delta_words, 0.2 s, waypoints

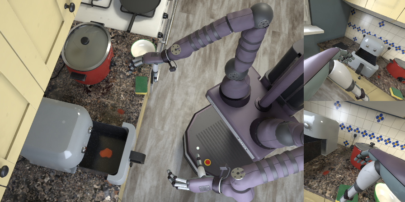R -4 1368 695, -36 88 -30, -92 -29 24, 114, tips 15 -24 137, 21 109 141, 4 109 141, -13 110 136, -28 111 118. L 165 1235 231, -40 58 71, 86 -4 51, 114, tips 15 24 137, 21 -109 141, 4 -109 141, -13 -110 136, -28 -111 118. Camera 1536, 3 93 38, 100 -3 0

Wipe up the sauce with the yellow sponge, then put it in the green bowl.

R right 1 down 24 away 4 tipaway 9 ccw 3 tipright 1 L right 0
